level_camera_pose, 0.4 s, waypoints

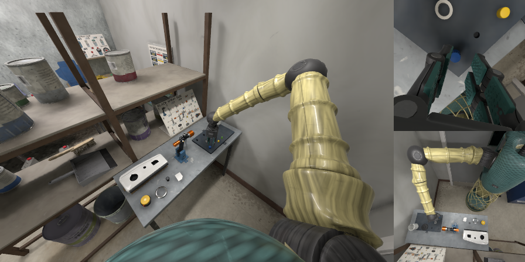R 109 733 686, 2 100 1, 95 -2 -30, 30. Base. Head -19 42. Camera 800, 0 67 74, 100 0 0
R527683421502600501595498470030 B500500500 E500500

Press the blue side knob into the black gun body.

R526686422501600500596499470030
